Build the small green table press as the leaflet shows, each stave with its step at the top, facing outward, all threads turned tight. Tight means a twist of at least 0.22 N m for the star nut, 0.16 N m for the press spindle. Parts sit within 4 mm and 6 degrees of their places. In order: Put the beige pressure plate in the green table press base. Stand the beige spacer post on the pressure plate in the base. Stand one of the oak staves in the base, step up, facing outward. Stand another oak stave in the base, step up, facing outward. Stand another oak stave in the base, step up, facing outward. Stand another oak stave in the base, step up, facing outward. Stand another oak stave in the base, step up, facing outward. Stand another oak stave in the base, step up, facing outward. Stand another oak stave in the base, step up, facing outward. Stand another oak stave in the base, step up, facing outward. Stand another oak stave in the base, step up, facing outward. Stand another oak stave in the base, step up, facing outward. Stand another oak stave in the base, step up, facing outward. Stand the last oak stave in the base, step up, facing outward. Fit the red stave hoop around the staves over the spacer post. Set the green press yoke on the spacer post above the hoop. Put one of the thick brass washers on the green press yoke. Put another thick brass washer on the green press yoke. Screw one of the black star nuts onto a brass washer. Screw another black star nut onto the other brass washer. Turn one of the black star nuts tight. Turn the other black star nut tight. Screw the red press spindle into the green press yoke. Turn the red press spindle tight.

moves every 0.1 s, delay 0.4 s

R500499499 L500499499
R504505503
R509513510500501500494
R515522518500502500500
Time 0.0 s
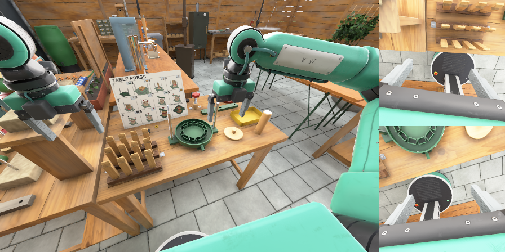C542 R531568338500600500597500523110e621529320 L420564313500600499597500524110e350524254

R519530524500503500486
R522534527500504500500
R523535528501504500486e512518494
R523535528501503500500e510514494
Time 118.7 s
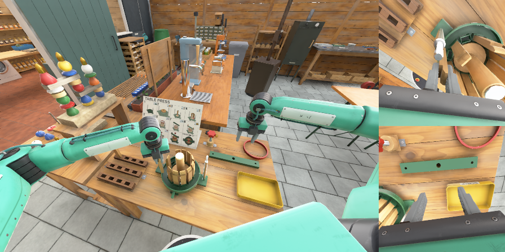C542 R568620356500600500598500482060e642554301 L465635334500600499597500525013e379582298

hold
L500502496
L501505495500500501500
L500508496
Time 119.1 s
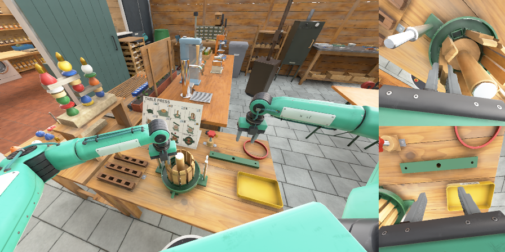C542 R568620356500600500598500482060e642554301 L470637334500600499597500523013e383583300

L500510498
L499513499
L499514499
L499509499
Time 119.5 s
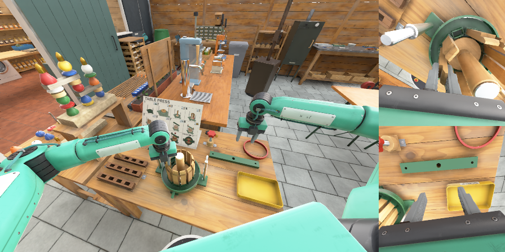C542 R568620356500600500598500482060e642554301 L471638333499600499597501523013e384584300

hold
hold
L499501499500500500514
hold
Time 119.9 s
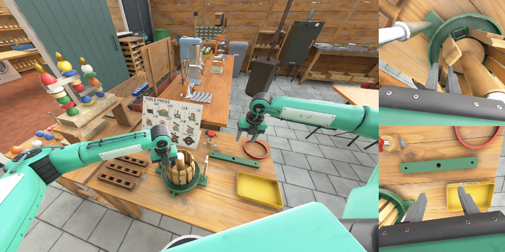C542 R568620356500600500598500482060e642554301 L471644333499600499597501523013e384587299

hold
hold
L500497498
L500487498
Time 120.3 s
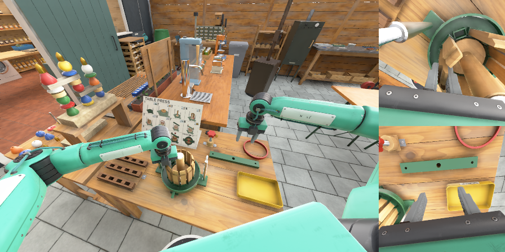C542 R568620356500600500598500482060e642554301 L470644333499600499597501523025e384587299

L499476499
L496472500
L492475499
L479479501e485485494
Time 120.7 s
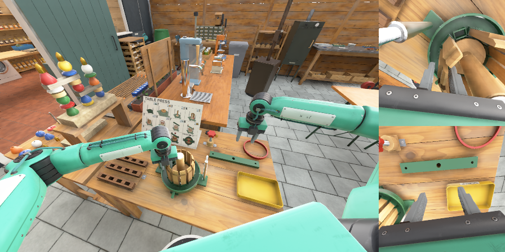C542 R568620356500600500598500482060e642554301 L471644332499600499597501523027e384587299

L466483503500499500500
L457487505500496500500
L454491507500492500500
L456495510500487500500
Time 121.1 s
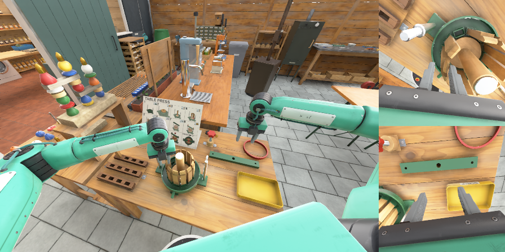C542 R568620356500600500598500482060e642554301 L468633333499600499597501523027e383583300

L458500512500483500500
L461504515500482500500
L461506518500482500500
L462506519500482500500e489499488
